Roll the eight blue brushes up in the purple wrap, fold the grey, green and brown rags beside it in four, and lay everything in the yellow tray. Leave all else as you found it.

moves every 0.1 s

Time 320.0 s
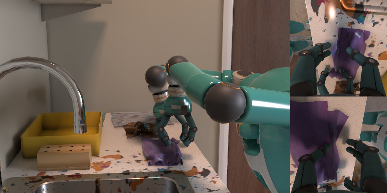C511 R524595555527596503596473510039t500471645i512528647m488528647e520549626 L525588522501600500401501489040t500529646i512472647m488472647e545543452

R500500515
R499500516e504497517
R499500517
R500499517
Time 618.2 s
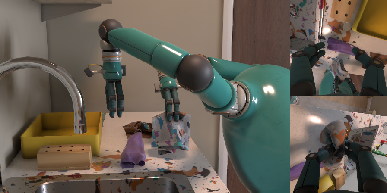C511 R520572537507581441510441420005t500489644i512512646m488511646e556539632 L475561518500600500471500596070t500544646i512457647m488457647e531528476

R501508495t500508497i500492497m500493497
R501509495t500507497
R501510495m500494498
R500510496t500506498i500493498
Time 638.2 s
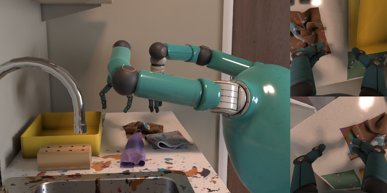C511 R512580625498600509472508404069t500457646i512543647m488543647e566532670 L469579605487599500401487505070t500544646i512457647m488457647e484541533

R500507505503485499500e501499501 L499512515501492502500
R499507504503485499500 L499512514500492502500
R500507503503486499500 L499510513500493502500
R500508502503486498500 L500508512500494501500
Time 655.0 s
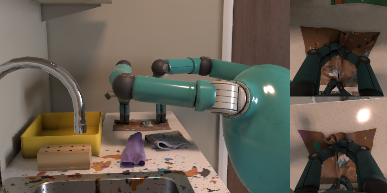C511 R515598633500600499507499400000t500495643i512508645m488508645e570545683 L477600628500600499493501600000t500506642i512493644m488492644e483549555

R499485500501500500500m500493498 L500486500t500495498
R500484500t500507497 L500484500
R500484500 L500483500501500500500t500494498i500504499
R499484501i500494497m500493497 L500483501
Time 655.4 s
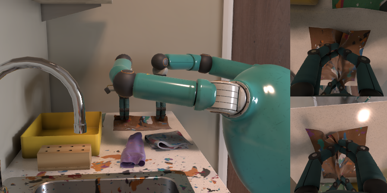C511 R515592633500600500507500400000t500495643i512507645m488508646e570541682 L476593628500600500493500600000t500506642i512493644m488493645e483546555

R500484501501500500500i500493497 L500483502i500505498m500505498
R500483503503500500500t500508496 L500484504502500500500t500493497m500506498
R499483506504500500500 L499483506504500500500
R498482508505500500500 L499482507505500501500
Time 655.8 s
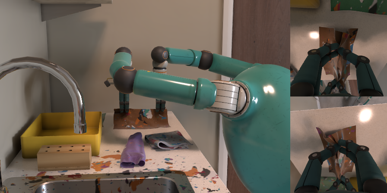C511 R514584635500600503507503400000t500495643i512507645m488508646e570537680 L476585630500600503493497600000t500506643i512493645m488493645e484543556

R498482510507500500500 L499482509506500501500
R498483511508500500500 L499482511507500500500i500506498
R499484511508500501500e501483493 L498483511508500500500
R499486512508500501500e503479493 L498486511508500501500
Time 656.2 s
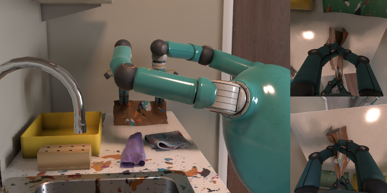C511 R514576639500599514507514401000t500495643i512507645m488508646e571531678 L476577635499599513493486599000t500506643i512494645m488493645e484541556

R498488512508500501500e505478493 L498489512509500501500
R498493514509500501500e502484493 L499492514510500500500m500506498
R498497516511500500500e504486494 L498497516510500500500
R497499518512499500500e503485492 L497499518511500501500
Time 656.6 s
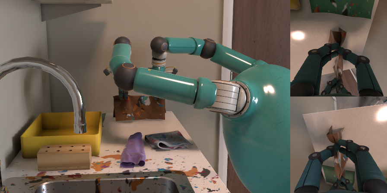C511 R513572646499596528506528404000t500495643i512507645m488508646e572523675 L475574641498596527493473596000t500506643i512494645m488493645e484541555

R497499518512500501500e502488493 L498499518512500501500
R498499518511500501500 L498499517512500501500t500492497
R498500517511500501500 L498500517511500501500
R498500515510500501500 L498499515510500500500
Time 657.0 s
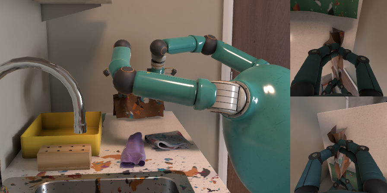C511 R512572654497590544506544410000t500495643i512507645m488508646e573519673 L474573649497590544494456590000t500506643i512493645m488493645e483544554

R498499511508500500500e502493495 L498500511508500500500i500507497m500507497
R499499506 L499500506
Lt500492496
hold
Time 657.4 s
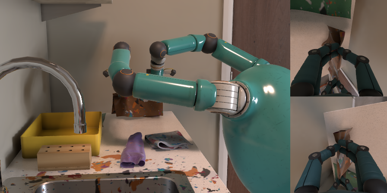C511 R511571657497586550506550414000t500495643i512507645m488508646e573518671 L473573653497587550494450586000t500506643i512494645m488493645e483546553

hold
hold
hold
hold
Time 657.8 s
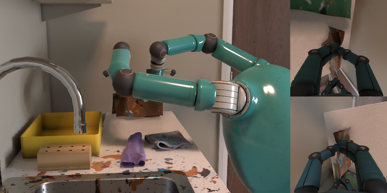C511 R511571657497586550506550414000t500495643i512507645m488508646e573518671 L473573653497587550494450586000t500506643i512494645m488493645e483546553

hold
hold
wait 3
R500503498501500501500 L500502498501500500500
R501505497 L500505497502500500500
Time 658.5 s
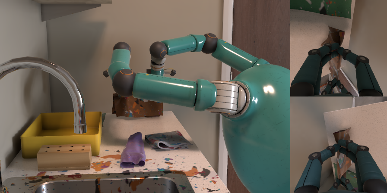C511 R511572657497586551506551414000t500495643i512507645m488508646e573518671 L473573652497586550494450586000t500506643i512494645m488493645e483546553

R501507495502499500500 L500507495502500500500
R501508495502499500500 L501508495502500500500
R501509494502500500500 L501509495503500500500
R502509493502500500500 L500509494503500500500
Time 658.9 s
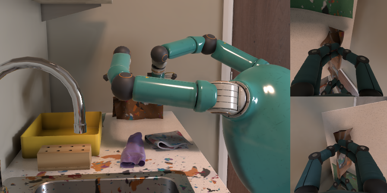C511 R512575655496585553506553416000t500495643i512507645m488508646e572519670 L474577650496584553494446584000t500506643i512494645m488493645e482549548

R502510492503500501500 L500509492503500500500
R501510492503500501500 L501509491503500500500
R501509491503500500500 L501510490503500500500
R501509489503500500500 L501510490503500500500
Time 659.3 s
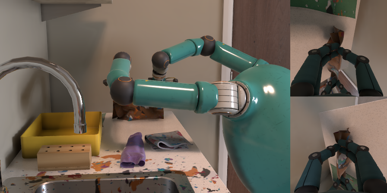C511 R512579651496582557506557418000t500495643i512507645m488508646e569520667 L474581647496582557494443582000t500506643i512494645m488493645e482551541

R502510489503500500500 L501510490503500500500
R502511489503500500500 L501510489502500500500
R501510489502500500500 L502510489502500500500
R501509489502500500500 L502509489503500500500
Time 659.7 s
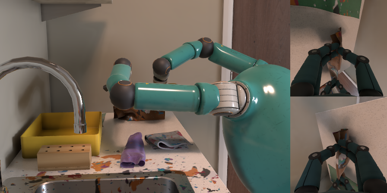C511 R513584646496580560506560421000t500495643i512507645m488508646e567522663 L475585642496580560494440579000t500506643i512494645m488493645e482553534

R502509489503500500500e495501488 L501509489503500500500
R502509489503500500500e496500488 L501509489503500501500
R501509489502500500500e496498485 L501509488
R501510489502500500500e496497483 L501510488502500500500
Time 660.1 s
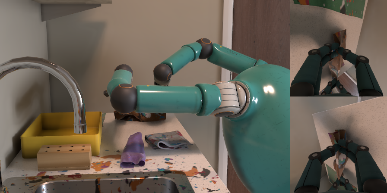C511 R514588642495577563506564423000t500495643i512507645m488508646e564523657 L475589637495577563495436577000t500506643i512494645m488493645e484555526

R502508489502500501500e497496484 L501509489503500500500
R502508488502500500500e497500487 L501509488502500500500
R502509488502500500500e495505488 L502509488502501500500
R501508489502500500500e495506489 L502507489
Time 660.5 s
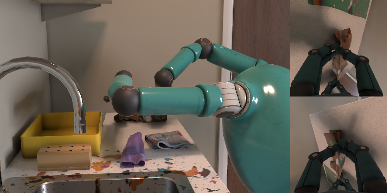C511 R514592637495575566505566425000t500495643i512507645m488508646e563523651 L476593632495575566495434575000t500506643i512494645m488493645e486555519

R502507489 L501507489501500500500
R502507489501500500500 L501506489
R502506489 L501506488501500500500
R502506489501500500500 L501506489
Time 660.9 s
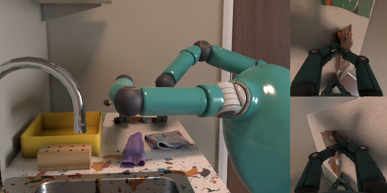C511 R515595632495574567505568426000t500495643i512507645m488508646e561525646 L477596627495574567495432574000t500506643i512494645m488493645e488554514

R501505490 L501506490501500500500
R501504492 L501504492
R501502496
hold
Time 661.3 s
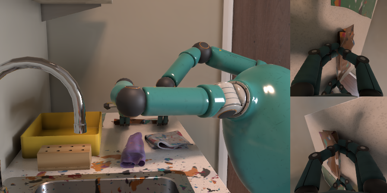C511 R515596628495573568505568427000t500495643i512507645m488508646e560526644 L477597624495573568495432573000t500506643i512494645m488493645e489553510

R500500500
hold
Rt500507497
R500499501t500503498i500497498m500496498 L500499501t500496498i500503499m500504499
R500497503t500496501i500502500m500502500 L499497503t500503500i500497500m500498500
R499496504t500487502i500510501m500509501 L499496504t500512502i500490501m500490501
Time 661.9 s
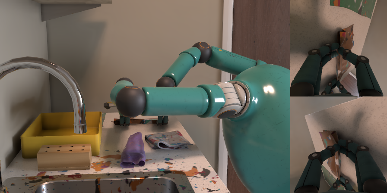C511 R515596629495573568505568427000t500494643i512507645m488508645e560526644 L477597624495573568495432573000t500507643i512493645m488493645e489553511

R499497503t500490502i500507501m500506501 L500497503t500509502i500493501m500493501
R500497502t500487502i500512501m500511501 L501498502t500513501i500488501m500488501
R500497501t500495501i500505501m500505501 L500497501t500505501i500495501m500495501
R500497500t500490500i500510500m500510500 L500497500t500510500i500490500m500490500
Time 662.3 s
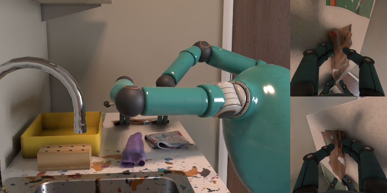C511 R515594630495573568505568427020t500481646i512518646m488518647e561525645 L477596625495573568495432573021t500520645i512482646m488481647e489553512

R500497499 L500497499i500493500m500493500
R500498496i500506500 L500498496
R501498494t500498500 L500498493t500502500
R501498492 L501498492
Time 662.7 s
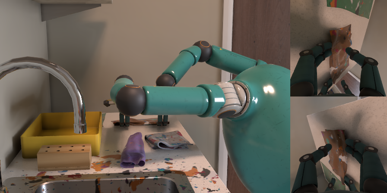C511 R515593628495573568505568427034t500474645i512525646m488525647e561525644 L477595624495573568495432573035t500527645i512475646m488475647e489552510

R500496491 L501496491
R500492492 L501493492
R501489493 L500489493
R501487494 L500486495
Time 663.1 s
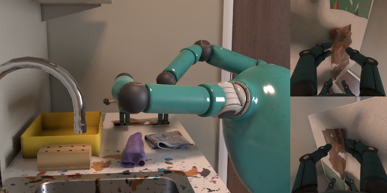C511 R516590625495573568505568427034t500474645i512525646m488525647e561524642 L477592620495573568495432573035t500527645i512475646m488475647e491549507

R500485496t500495500i500504500m500505500 L500484496t500504500i500495500m500496500
R500486501497500500500t500487500i500513500m500513500 L500486500497500499500t500512500i500487500m500487500e499493505
R500489505493500500500i500512500 L500490505493500499500m500488500
R500490509490500499500 L500490508490499499500t500508500
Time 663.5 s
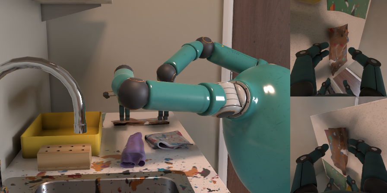C511 R516584625495577564505564423054t500464645i512535647m488535647e563521644 L477586620496576564495435576054t500536645i512465647m488465647e491547509

R500490511488500499500 L499489509488499499500
R500489511487500499500e511491528 L499489509487500500500
R500491511487499499500t500496500i500504500m500504500 L500491510486500500500t500504500i500496500m500496500
R499493512487500499500t500495500i500505500m500505500 L500493511486499499500t500505500i500495500m500495500
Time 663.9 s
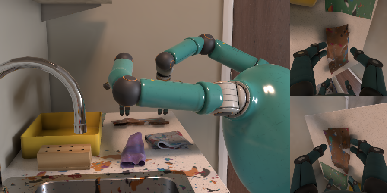C511 R516580629496587548507549413061t500460645i512538647m488538647e566518656 L477581623496587549493451587061t500540645i512462646m488461647e485547523

R499496514486500499500 L499496513486500499500
R499498515485500499500 L498498514485500499500i500497500
R499498516485500499500 L498498515485500499500
R499498516485500499500m500501500 L499498515485500499500t500501500
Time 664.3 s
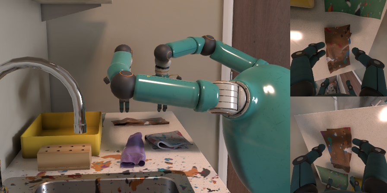C511 R515579635497596528508528404069t500456645i512542646m488542646e571520670 L476580629498596528492472596069t500543645i512457646m488458647e483545541

R498498514486500499500 L499499514486500500500
R498499512488500499500 L499499512488500500500
R499499509491500499500 L499499508491500500500
R500499505 L499499504495500500500
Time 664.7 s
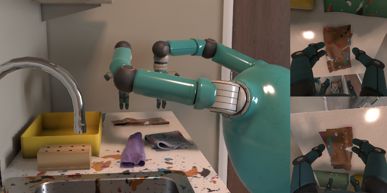C511 R515579640499600510508510401069t500456645i512542646m488543646e575524679 L476580634499599510492490599070t500544645i512457646m488458647e484543557

R500499501499500500500
hold
L500500500
R500501501
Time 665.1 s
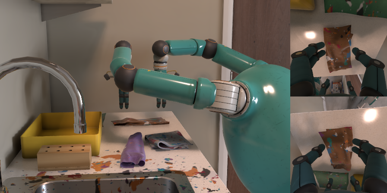C511 R515578640499600509508509401069t500456645i512542646m488543646e575524680 L476580634499600509492491599070t500544645i512457646m488458647e484542558

R500506504498500500500
R501511508496499499500
R501515512495498499500
R501517513494498500500
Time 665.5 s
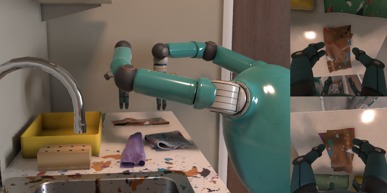C511 R515583644500600504510504401069t500456645i512542646m488543646e576528684 L476580634499600509492491599070t500544645i512457646m488458647e484542558

R502519514494498500500e509511516
R502519514494498499500e508511514
R501518512495498499500
R500517510496499500500
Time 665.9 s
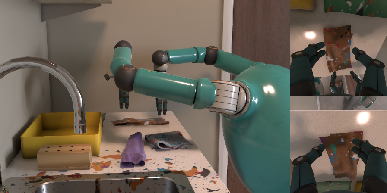C511 R516591649501600495513495401069t500456645i512542646m488543646e579534690 L476580634499600509492491599070t500544645i512457646m488458647e484543558

R500512506
R501509501499500500500
R501508499
R500508500
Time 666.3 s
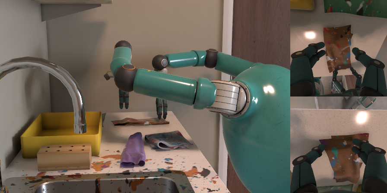C511 R516596651500600493513493401069t500456645i512542646m488543646e580537692 L476580634499600509492491599070t500544645i512457646m488458647e484542558

R499506500
R500504500
R500502500
R500501500
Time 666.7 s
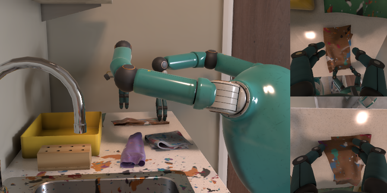C511 R516598651500600493513493401069t500456645i512542646m488543646e580538692 L476580634499600509492491599070t500544645i512457646m488458647e484542558

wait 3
R500501500
R500502500
R500502500
hold
R500502500
R500502499
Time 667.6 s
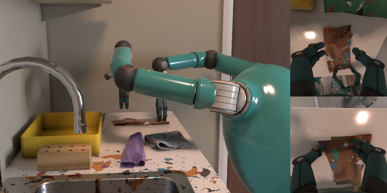C511 R516598651500600494513494401069t500456645i512542646m488543646e580538692 L476580634499600509492491599070t500544645i512457646m488458647e484542558

R501502497t500499501
R502501496
R502501496
R502502496t500502500
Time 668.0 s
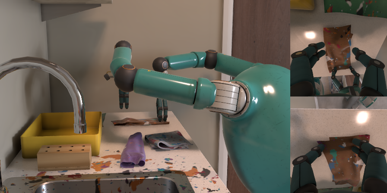C511 R516598649500600494513494401071t500454646i512542646m488543646e579538692 L476580634499600509492491599070t500544645i512457646m488458647e484542558

R502502495
R502501495
R501501496t500502500
R501501496t500502500
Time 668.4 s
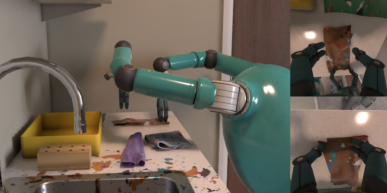C511 R517598647500600494513494401070t500455646i512542646m488543646e579538691 L476580634499600509492491599070t500544645i512457646m488458647e484542558

R502501496
R502501496t500502500
R502501496
R502501495
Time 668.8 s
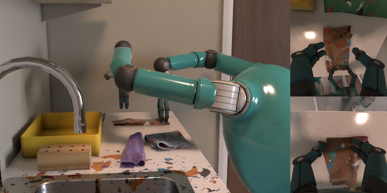C511 R518598646500600494513494401069t500456645i512542646m488543646e579538691 L476580634499600509492491599070t500544645i512457646m488458647e484542558

R502501495
hold
R501501499
hold
hold
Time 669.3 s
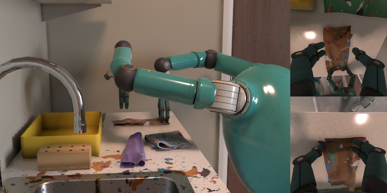C511 R518598645500600494513494401069t500456645i512542646m488543646e579538691 L476580634499600509492491599070t500544645i512457646m488458647e484542558

R500497500 L501500500500503500500t500496500i500504500m500504500
R500493501 L501500500500507500500t500497500i500502500m500502500
R500490501 L502500500499510500500t500492500i500506500m500506500
R500488501501500499500t500499500 L503500501499512500500t500499500i500501500m500501500
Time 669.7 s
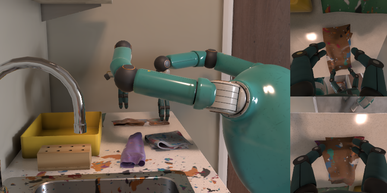C511 R518595645500600493513493401068t500457645i512542646m488543646e579537691 L476580634500600508502492600063t500540645i512460646m488460647e484543558

R499487502 L503500501499512500500t500494500i500506500m500505500
R500487502t500496500i500504500m500504500 L503500500499513500500t500496500i500504500m500504500
R501487505501500500500t500489500i500511500m500510500 L504501501499514500500t500495500i500505500m500505500
R502486508i500510500 L505501501499515500500t500496500i500505500m500505500
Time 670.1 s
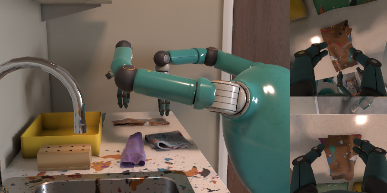C511 R518589646501600495513495401077t500452646i512547647m488547647e579534690 L478580634501600507522493597053t500535645i512465646m488465647e484543560

R502486511501500501500 L507502501499515500500t500499500i500501500m500501500
R503486513t500498500 L508502501499515500500t500495499i500503499m500504499
R504486515502500500500 L508502501499516501500t500499500i500502500m500502500
R504486516m500501500e508490503 L508502501499517501500t500495500i500504500m500504500
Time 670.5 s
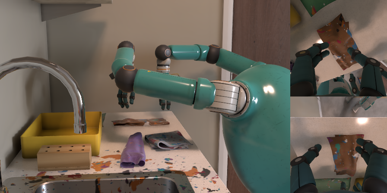C511 R520583652500600496513496401089t500446646i512553647m488552647e583531692 L481580635502600505544495590045t500531645i512468646m488469646e485543561

R504486516 L508502501499517501500t500501500i500501500m500501500e501495502
R504486516501500500500 L508501501499517501500t500501500e502489500
R504486515502499500500 L508500502499516501500e502492502
R504488514 L508503502499516500500
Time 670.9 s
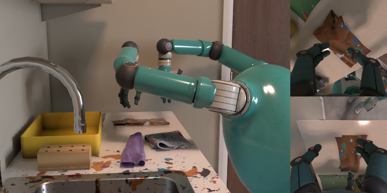C511 R522577659500600498513498401089t500446646i512553647m488553647e587527694 L485581635502600503566497575044t500531645i512469646m488470646e485541562

R504491512501500500500 L507505501499515500500
R503491510t500496500i500504500m500504500 L507502501499515501500t500496500i500503500m500504500
R502494507t500495500i500505500m500505500 L506503501499514501500i500504500
R500496504 L505504501500513501500
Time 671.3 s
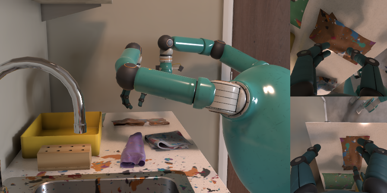C511 R523573663500600499513499401095t500443646i512556647m488556647e589526695 L488582636501600501581498559040t500529645i512471646m488473646e485542563

R500497503 L505506500500513501500t500497500m500502500
R500498502 L505507500499514500500t500499500
R500498502m500501500 L505507501499514500500t500496499i500503500m500503500
R500498502 L505507501500513501500t500501500i500501500m500500501
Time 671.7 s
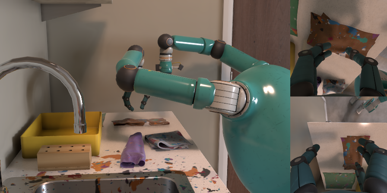C511 R523572664500600499514499401099t500441646i512557647m488557647e589526695 L490585636501600500592499540035t500526645i512474646m488475646e485543564

R501498502 L504506501500512501500m500499500
R501498502 L503506501500512501500
R500498502 L503506501500511500500
R500499502 L504506501500510500500
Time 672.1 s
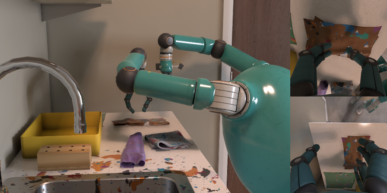C511 R523571665500600499513499401099t500441646i512557647m488558647e590526696 L491588636500600500597500523036t500527645i512474646m488474646e485545564

R500499501 L503505500500508500500
R500499501 L502504500500506501500
L501502500
L501501500500501500500
